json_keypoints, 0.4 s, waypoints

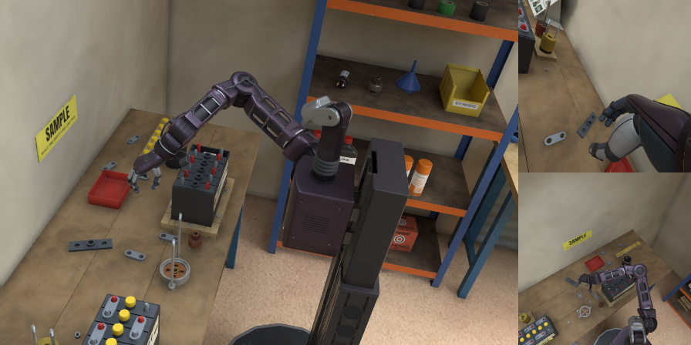R 530 -3 1029, 3 -1 -100, 88 47 2, 34, tips 13 16 105, 20 63 105, 5 63 105, -9 34 56, -18 33 50. Base. Camera 161 1151 2011, 4 -80 -59, -98 -14 13
{"arm": {"points": [526.0, -1.8, 1149.2, 505.8, -16.1, 1028.7, 553.7, 9.5, 1029.8], "thumb": [12.7, 15.8, 104.5], "index": [20.2, 62.7, 105.4], "middle": [5.3, 62.9, 105.3], "ring": [-8.6, 34.1, 55.7], "little": [-17.9, 33.1, 49.8]}, "base": [0.0, 0.0, 0.000]}

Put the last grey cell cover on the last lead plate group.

{"arm": {"points": [525.7, -2.4, 1149.4, 505.3, -16.7, 1028.8, 553.6, 9.1, 1030.0], "thumb": [12.7, 15.5, 104.6], "index": [20.2, 62.6, 105.4], "middle": [5.3, 63.0, 105.2], "ring": [-8.7, 34.0, 55.4], "little": [-17.6, 33.2, 49.8]}, "base": [8.1, 97.3, -0.002]}
